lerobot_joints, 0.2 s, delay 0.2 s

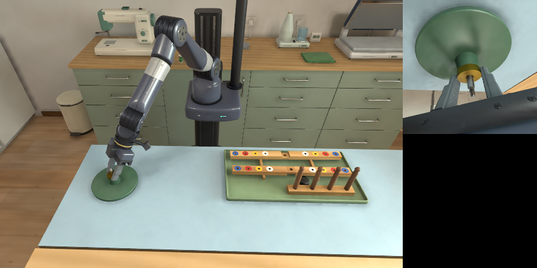R joints 26 53 71 -25 30 -136, 612 -326 56, 32 -40 -86, 78 63 0, 39. Torso joints 511. Base. Camera 1226 27 766, -77 -4 -64, -4 100 -1
{"j1.pos": 26.4, "j2.pos": 52.8, "j3.pos": 71.0, "j4.pos": -24.9, "j5.pos": 30.0, "j6.pos": -136.5, "grip.pos": 35, "t1.pos": 511.3, "forward.pos": 0.0, "left.pos": 0.0, "turn_left.pos": 0.0}

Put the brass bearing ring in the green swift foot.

{"j1.pos": 26.5, "j2.pos": 52.9, "j3.pos": 71.0, "j4.pos": -25.0, "j5.pos": 29.9, "j6.pos": -136.5, "grip.pos": 48, "t1.pos": 511.2, "forward.pos": 0.0, "left.pos": 0.0, "turn_left.pos": 0.0}
